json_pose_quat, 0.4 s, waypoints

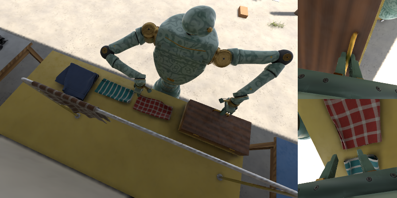R 330 -189 93, 0 1 -100, 100 -1 0, 50. L 254 450 135, 25 1 -97, -97 -1 -25, 10. Base. Camera 771 2 1073, -39 -10 -92, -38 92 6
{"right": {"position": [0.330, -0.189, 0.093], "rotation": [0.003, -0.711, -0.704, -0.004], "gripper": 0.050}, "left": {"position": [0.254, 0.450, 0.135], "rotation": [0.093, -0.705, 0.698, -0.087], "gripper": 0.010}, "base": [0.000, 0.000, 0.000]}

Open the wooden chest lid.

{"right": {"position": [0.330, -0.188, 0.093], "rotation": [0.000, -0.711, -0.704, -0.007]}, "left": {"position": [0.258, 0.452, 0.155], "rotation": [0.085, -0.707, 0.696, -0.085], "gripper": 0.000}}
